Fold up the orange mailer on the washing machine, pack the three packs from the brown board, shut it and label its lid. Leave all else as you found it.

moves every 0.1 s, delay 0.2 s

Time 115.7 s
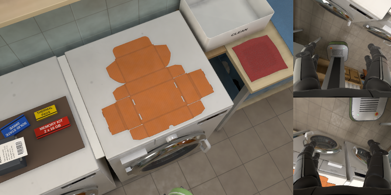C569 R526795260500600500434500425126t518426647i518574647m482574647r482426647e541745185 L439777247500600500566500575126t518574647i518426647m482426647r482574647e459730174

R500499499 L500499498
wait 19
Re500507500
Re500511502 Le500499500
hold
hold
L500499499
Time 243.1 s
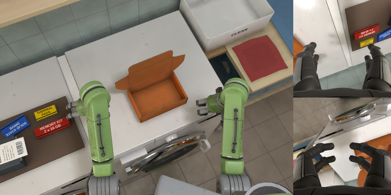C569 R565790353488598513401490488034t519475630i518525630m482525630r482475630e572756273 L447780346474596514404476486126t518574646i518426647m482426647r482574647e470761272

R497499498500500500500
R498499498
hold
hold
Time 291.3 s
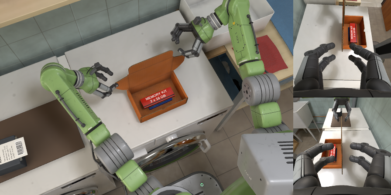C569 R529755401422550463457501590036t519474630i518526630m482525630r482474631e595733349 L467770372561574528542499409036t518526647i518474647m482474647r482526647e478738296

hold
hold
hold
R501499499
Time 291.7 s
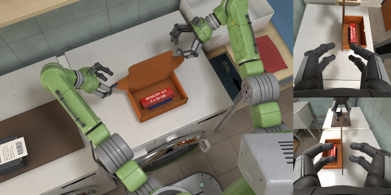C569 R528755401422550463458501591036t519474630i518526630m482525630r482474631e594733349 L467770372561574528542499409036t518526647i518474647m482474647r482526647e478738296

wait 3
R497501497t500505500i500495500m500495500r500505500 L503502500t500495500i500505500m500505500r500495500
R493504495e496508500 L506506501e500501502
R488508492t500505500r500505500 L511512503t500495500i500505500m500505500r500495500
R485510490i500495500m500495500r500505500 L514515505t500495500i500505500m500505500r500495500
R483510490t500502500i500495500m500495500r500505500 L515517505t500495500i500505500m500505500r500495500
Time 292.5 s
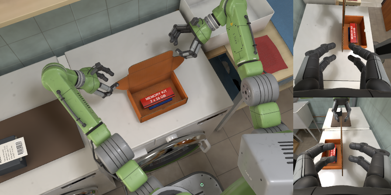C569 R527756400422550463458501591029t519478630i518523630m482523630r482477631e594734349 L468772372561574527542499409029t518522647i518477647m482477647r482523647e478739297

R484510490r500505500 L514515505t500495500i500505500m500505500r500495500
R488507492t500503500i500495500m500495500r500505500 L512512503t500495500i500505500m500505500r500495500
R492505495t500503500i500495500m500495500r500505500 L508507502t500495500i500505500m500505500r500495500
R497501497t500504500i500495500m500495500r500505500 Lt500495500i500505500m500505500r500495500
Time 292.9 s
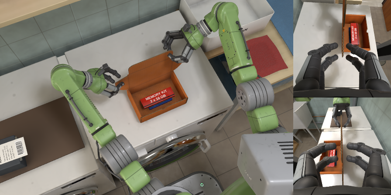C569 R520761397422550463458501591021t519480630i518518630m482517630r482483631e591738346 L473778375561574527542499409018t518516647i518482647m482482647r482518647e481744297

R500500498t500504500i500495500m500495500r500505500e499507501 Lt500495500i500505500m500505500r500495500e498505504
Rt500504500i500495500m500495500r500505500e500506502 Lt500495500i500505500m500505500r500495500
Rt500504500i500495500m500495500r500505500 Lt500495500i500505500m500505500r500495500
R501499497504500502500t500504500i500495500m500495500r500505500 Lt500500499i500505500m500505500r500494500
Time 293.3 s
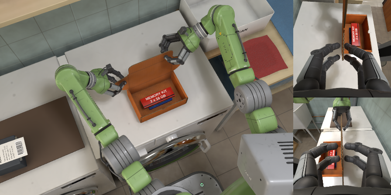C569 R518762396422550463458501591012t519485630i518512630m482512630r482488631e590740345 L475780376561574528542499409007t518511647i518488647m482488647r482513647e482745297

R502500495509500504500t500504500i500495500m500495500r500505500 L501500498501501501500t500501500i500505500m500505500r500494500
R504500492516500507500t500504500i500501500m500501500r500500499 L502500497502501501500t500495498i500505498m500505498r500495498
R505501490520500510500t500504500i500501500r500500499 L502499496503500501500t500489496i500510495m500511494r500488494
R505502489523500511500t500504500 L502499496503500501500t500485493i500518489m500519489r500481489
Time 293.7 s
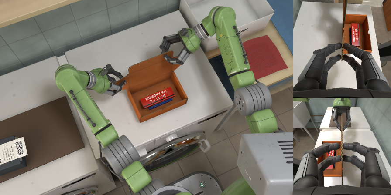C569 R518762395421550466458495590003t519489630i518508631m482507631r482492631e591743343 L475780376561574528542499409001t518510647i518492647m482492647r482508648e482746297

R505502489524500511500t499500500i500498499m500499499r500502499 L502499497503500502500t500485493i500518489m500520489
R504503490525500511500t500501499i500493497m500495498r500506498 L501499497503500502500i500518490
R504504490525500511500t500503497i500488494m500491495r500510494 L501499497503500501500i500517491m500519490
R504506490524499511500t500506495i500484490m500488492r500515491 L501499497503500501500
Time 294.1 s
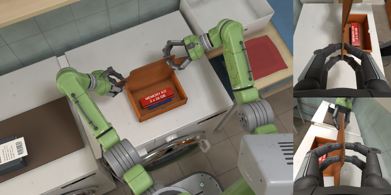C569 R520762392413546482462461584002t519494630i518512632m482509631r482490631e595754331 L476780375560574530541504409000t518507646i518494646m482493646r482506646e484748295

R504506490524499511500m500489493 L502499497503499501500
R504507492525500511500i500486491m500490494 L502499497503499501500
R504507492525500512500i500486492 L502499497502500501500
R504508493525499512500 L501500497502500501500
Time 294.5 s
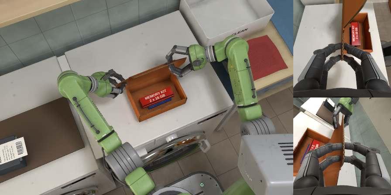C569 R521764388407536496470430565000t518495628i518510631m482505629r482490631e599764319 L476781374558574534542509409000t518507646i518494646m482493646r482506646e485751292

R503508494525499511500i500487492 L501500498502500501500
R502508496525500511500e503509490 L501500498e500506499
R502508497525500511500
R502508497525500511500
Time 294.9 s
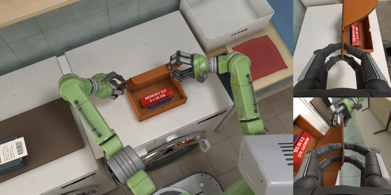C569 R523766386402520505483408536000t518494628i518509631m482506629r482490631e602772309 L476781373557574536542512410000t518507646i518493646m482493646r482506646e486752291

R502508498525500512500
R501508499525500512500
R500508500525500511500
R500507501525500511500
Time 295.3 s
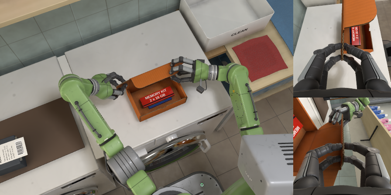C569 R523769385400501509499400502000t518494629i518509631m482506629r482490631e604776304 L476781373557574537542513410000t518507646i518493646m482493646r482506646e486754290

R500506501523500510500
R500505501518500508500
R501503500513500506500
R501501499
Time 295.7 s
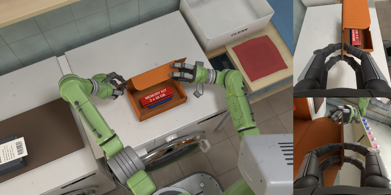C569 R523771385402483507514406468000t518494629i518509631m482506629r482490631e603780306 L476781373557574537542512410000t518507646i518493646m482493646r482506646e486754291

hold
hold
Rt500503499i500494497m500494497r500507496
R501499499499500499500t500501500i500499500m500499500r500501500
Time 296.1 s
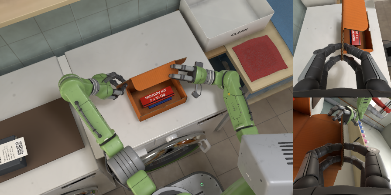C569 R523772385403477504519411458000t518494629i518509631m482506629r482490631e603781308 L476781373557574537542512410000t518507646i518493646m482493646r482506646e486754290

R500498500494500497500t500499500i500501500m500501500r500499500 L500499500
R500496500487500494500t500498500i500501500m500502500r500498500 L500499500499500500500
R500495500480500491500t500497500i500501499m500503500r500498500 L500498500498500499500
R500494500476500489500t500496500i500502499m500503500r500497500 L500498501498500499500t500486492r500483491
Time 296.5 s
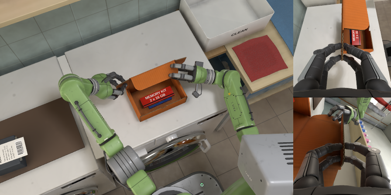C569 R523771386402481506516408464001t518494629i518511632m482507630r482489632e603781307 L476781373557574536542512410000t518507646i518493646m482493646r482506646e486754291

R499492501474500488500t500491501i500507499m500511500r500492500 L500498502498500499500
R499491502473500488500t500486502i500514498m500518500r500488499 L500499502497500499500
R499491503472500488500t500485501i500517498m500518500r500488499 L499499501497500499500
R499491503472500488500i500515498m500511501 L499499501498500499500
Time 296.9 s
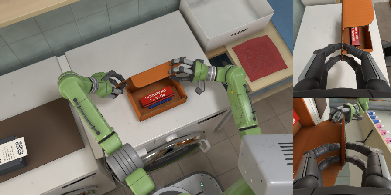C569 R522769386400500509500400498013t518487629i518516631m482513630r482485632e603778306 L476781374558574534542509409000t518507646i518493646m482493646r482506646e485752292

R500490503473500488500t500495500i500507499m500503500 L500499500498500499500
R503489503475500489500i500498501 L501499500
R511489503480500491500i500495501m500499500
R520489502485500493500i500495501
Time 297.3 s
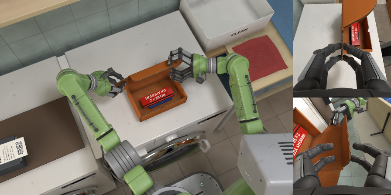C569 R522766388402520505483408536041t518474630i518532629m482527630r482475631e602772310 L476781374560574531542505409000t518506646i518493646m482493646r482507646e484750294

R529488502489500494500
R533489504490501494500
R533493510488503491500
R531498517484504488500 L500499499
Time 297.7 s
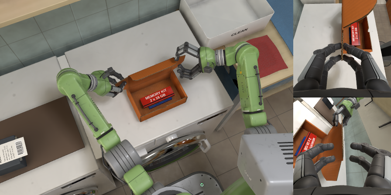C569 R531762389405531500474420554036t518474630i518526630m482526630r482474631e603766315 L476781375560574531542505409000t518506646i518493646m482493646r482507646e484749294

R528503522481505484500 L500499500499500500500
R525506525479506482500
R517509522478506480500 L501499499500500500500
R507511517478505480500
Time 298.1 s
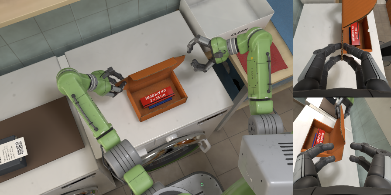C569 R544763397412548497465441573036t518474630i518526630m482526630r482474631e604759324 L476780375560574530542504409000t518506646i518493646m482493646r482507646e484749295

R495514511479503480500 L500499498
R488516508481503480500
R487514504485502484500
R491510502489502489500
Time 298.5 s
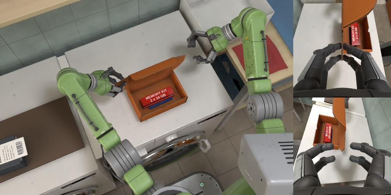C569 R546769404428568483458478588036t518474630i518526630m482526630r482474631e601746338 L476781375560574531542504409000t518506646i518493646m482493646r482507646e484749295

R496504500495501494500
R499500499499501498500 Lt500485493r500484492
hold
hold
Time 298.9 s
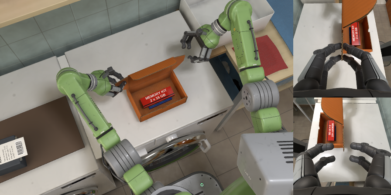C569 R542773405438575474458496591036t518474630i518526630m482526630r482474631e596739346 L475781375560574531542504409000t518506646i518493646m482493646r482507646e484749295

R498503498t500502500i500497500m500497500r500503500
R495507498t500504500i500495500m500495500r500505500
R490512497r500505500 L500499500
R487515496500499500500t500503500i500495500m500495500r500505500 L500499500
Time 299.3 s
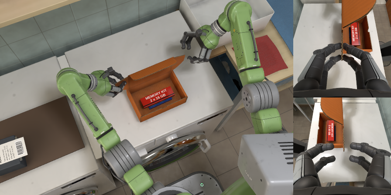C569 R542774405438574475458496591034t518475630i518525630m482525630r482475631e596740345 L476780375560574531542504409000t518506646i518493646m482493646r482507646e484749295

R485516495t500503500i500495500m500495500r500505500 L500499500501499500500
R486515495i500495500m500495500r500505500
R490513495501500501500t500503500i500495500m500495500r500505500
R493508497t500503500i500495500m500495500r500505500 L500499499
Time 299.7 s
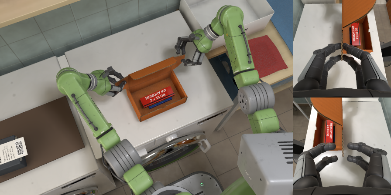C569 R536780404438574474457496590024t518479630i518519630m482519630r482481631e594743345 L475781375559574532542505410000t518506646i518493646m482493646r482507646e484749295

R497504498t500504500i500495500m500495500r500505500
Rt500504500i500495500m500495500r500505500
Rt500504500i500495500m500495500r500505500
R501498499500501500500t500504500i500495500m500495500r500505500
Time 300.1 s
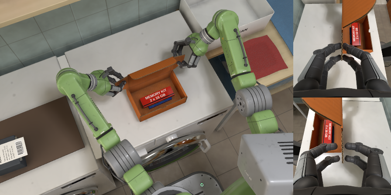C569 R533784403438574475457495590014t518483631i518514630m482513630r482487631e593746344 L475781375559574532542505410000t518506646i518493646m482493646r482507646e484749295

R501499498500504500500t500504500i500495500m500495500r500505500 L501499497500497500500
R501499496500507500500t500504500i500495500m500495500r500505500 L502499496500492500500
R502499493500514501500t500505500i500499500m500500499r500501500e505517481 L504499493500485500500e504505494
R502499492500520501500t500505500i500501500m500501500e504513486 L505499491501480499500e517522476
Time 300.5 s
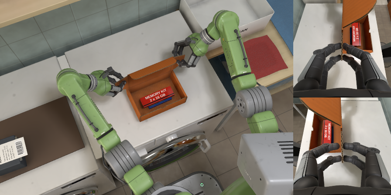C569 R533784403437574477461495592005t518488631i518508631m482508631r482492631e593747343 L475781375559574533545505411000t518506646i518493646m482493646r482507646e484750294

R502500490499524501500t500505500r500500499 L507500490501475499500
R501500490500526501500t500501499i500496498m500496498r500504498 L508500491501474499500
R500500490500526502500t500503497i500490495m500489495r500508496 L509500493500474499500t500485492m500518491r500485493
R499501491500526502500t500505495i500486492m500484491r500512493 L509500494501474499500
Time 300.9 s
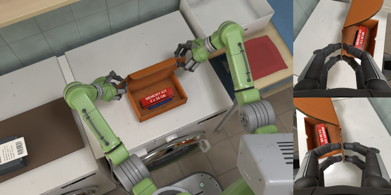C569 R534784401432574496489496599001t518493631i518509631m482511631r482493631e596753332 L477781373547573550570504428000t518506646i518493646m482493646r482506646e491758284

R498501492499526501500t500507495i500487492r500511493 L510500495501474498500
R497501492499526501500i500488493 L511500496501474498500
R496500492500526502500 L511500497501474499500
R495500492500526502500 L512500498501474499500
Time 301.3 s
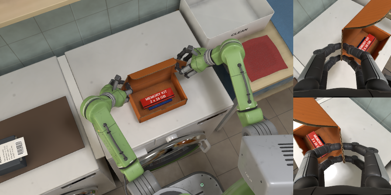C569 R534784398434573520526496596000t518492630i518506630m482509631r482494630e599759317 L480781370526572564591504459000t518506646i518493646m482493646r482506646e502765273

R494500492500526501500 L512500499501474498500
R494500493500526501500 L512500500501474498500
R493500493500526501500 L512500501501474499500
R493500494500526502500 L512500502501474499500
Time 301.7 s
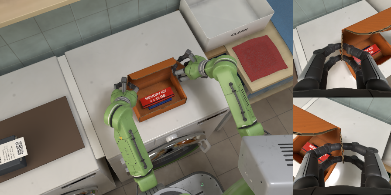C569 R533784396445572543560498580000t518492630i518507630m482508631r482494630e601762305 L483781370502572570600502495000t518506646i518492646m482493646r482506646e511769264

R492500494500526502500 L512500502501475499500
R492500495500525501500 L511499503501476499500
R493500496500521501500 L510499503501479499500
R494500497500516501500 L508499503501484499500
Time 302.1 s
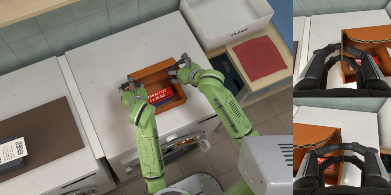C569 R531784394463571560585500553000t518492630i518507630m482508630r482494630e601762300 L486781370477571567595501532000t518506646i518492646m482493646r482506646e515769260

R496500498500510500500 L506499502500491499500
L503500501500496500500
L502500500500499500500
hold
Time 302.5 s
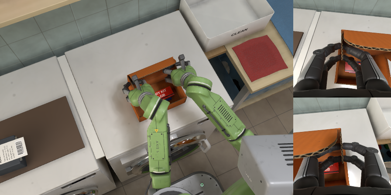C569 R529784394475571566594501535000t518492630i518507630m482508630r482494630e598761301 L488781371465571561587499550000t518505646i518492646m482493646r482507646e516769263

hold
hold
R500500499t500503498i500494497m500493496r500507496 Lt500492496i500509496m500510496r500492497
R501500499500498500500t500501500i500499500m500499500r500501500 L501500500500503500500t500501500i500501500m500501500r500499500
R503500500500492499500t500499500i500501500m500501500r500499500 L498500499499508500500i500499500m500499500r500501500
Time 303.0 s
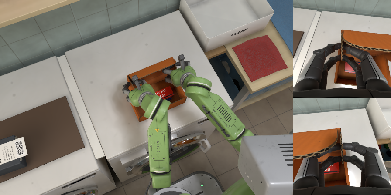C569 R529784394475571566594501535000t518492630i518507630m482508630r482494630e598761301 L488781371465571561586499551000t518505646i518492646m482493646r482507646e516769263

R505500501500486499500t500498500i500502500m500502500r500498500 L495500497499515501500t500502500i500499500m500499500r500502500
R507500503500479499500t500497499i500502499m500502499r500497499 L492500496500522501500t500502499i500498499m500498499r500502499
R508500504500473499500t500497499i500502499m500502499r500497499 L490500495500527501500t500503500i500498500r500503500
R507500505501470499500t500492500i500509500m500508499r500491500 L488499497500529501500t500509501i500492500m500491500r500509500
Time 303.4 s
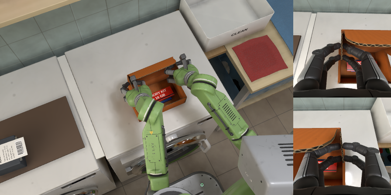C569 R530784394467571562588500547002t518491631i518509631m482510631r482492630e600762300 L487781371474571565593500537002t518507646i518490647m482490647r482508647e516769262

R507499505501470499500t500487502i500514500m500515499r500486501 L488499498499530501500t500514500i500487500m500485499r500514500
R509498505501471498500t500483501i500518500m500521499r500482501 L488498497499529502500t500518500i500483500m500477499r500518500
R512496503501472498500t500483503i500519503m500519504r500481504 L488496493500528502500t500519500i500481500m500480500r500519500
R517492498500474499500t500485508i500519510m500516510r500481510 L488492486500526501500t500518500i500481500m500483500r500519500
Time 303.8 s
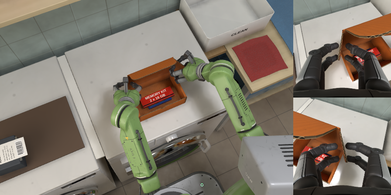C569 R533784396445571544561498579022t518480631i518518631m482520630r482482630e601762302 L483781370501572570600502497021t518518646i518481646m482480646r482518646e512769262

R523489495500476500500t500489509 L487489480500524501500i500487500m500491501
R526487493502477500500 L487487477500523502500i500493500
R525488494504478500500 L487489478502522503500t500502500
R518490498508478501500t500497502m500500501 L489491486507522505500
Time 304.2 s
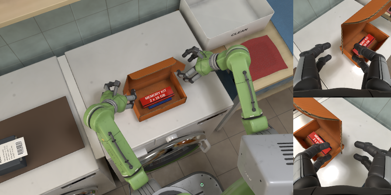C569 R540781395434572523529496596061t518462639i518539639m482539639r482461640e602759309 L478778364524572565592504461060t518538646i518462647m482461646r482537646e506765266

R510493502513478503500t500499500 L491494495512522508500
R503495506519479506500 L493496503516521510500
R500496508522480508500 L494498507519521511500
R498496509523480508500 L494499508521520512500
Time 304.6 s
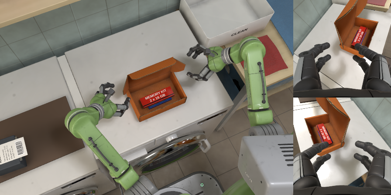C569 R547777395427567511498481598064t518460641i518540640m482540640r482460640e603757314 L474774359538567564574519436062t518539646i518461647m482461647r482539646e500762268

R498497509523479508500 L494498508522520512500
R498497510524479508500 L494498508522521512500
R498497510524479509500 L494498509522521513500
R498496510523479509500 L494498509522520513500
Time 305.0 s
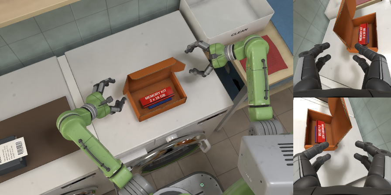C569 R545775399416554507474449582064t518460641i518540640m482540640r482461640e604760319 L471773363548554569548550428062t518539646i518461647m482460647r482539646e496765270

R499496510523480509500 L494498509522520512500
R498496510524480508500 L494498509522521512500
R498497510523480508500 L495498510521521512500
R495496510521481508500 L497498510520518511500
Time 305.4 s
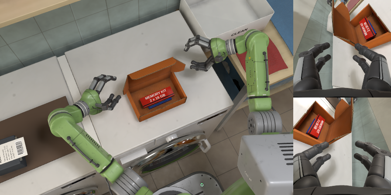C569 R544774403409542497463422551064t518460641i518540640m482540640r482461640e605762328 L469772367560542568515578439062t518539646i518461647m482460647r482539646e489766275

R492497508518484507500 L500498512517516510500
R487498504513489504500 L506499514512511507500
R482499501507494502500 L511499515506506504500
R483499499503498501500 L512500512
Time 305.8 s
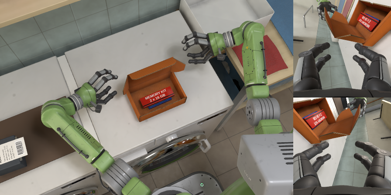C569 R541773407407534484463409517064t518460641i518540640m482540640r482461640e604759339 L468772372571535561489592461062t518539646i518461647m482460647r482539646e481763282

R487499498 L509499508
R493499498 L505499503
L502499501
hold
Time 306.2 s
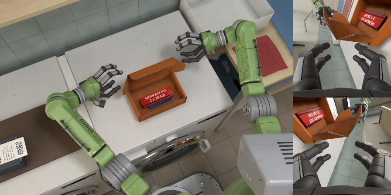C569 R535772407408534483464407511064t518460641i518540640m482540640r482461640e602759341 L472772377572534560486592464062t518539646i518461647m482460647r482539646e481763286

L501499499501500500500
hold
hold
R499499496e499496498 L503499499e501494501
R496500492500501500500 L506500498
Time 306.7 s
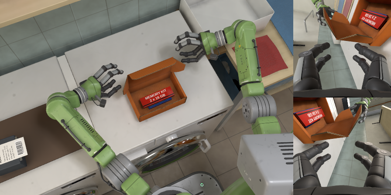C569 R534772407408534483464407512064t518460641i518540640m482540640r482461640e601759341 L472772378572534560486593465062t518539646i518461647m482460647r482539646e481763286

R493500487 L511500497500501500500
R493502482 L515502495
R493501480502500501500 L517501493502500501500
R494503480505500502500 L519503491504500502500
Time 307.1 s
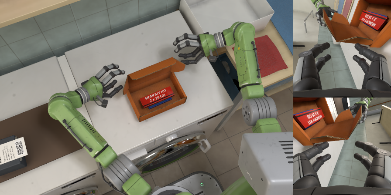C569 R533773405407534484464408512064t518460641i518540640m482540640r482461640e601759338 L475772377573534560486593465062t518539646i518461647m482460647r482539646e483762285

R496505480508500504500 L518504489508501503500
R498506480510500505500 L516505488511500504500t500501501
R501507480513500506500 L513507486514500506500
R503507481515500508500 L511508485516500507500
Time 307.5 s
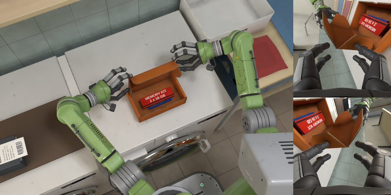C569 R530774397407533486466406506063t518461640i518540640m482540640r482461640e601764330 L482773374572532561483594470062t518539646i518461647m482460647r482539646e489767280

R506508482517500508500t501500501 L510508484517500507500
R506509483517500508500 L509509483517500507500
R506510484517500508500i500499500 L508510484517500507500
R506511485517500508500 L507512485517500507500t501500500
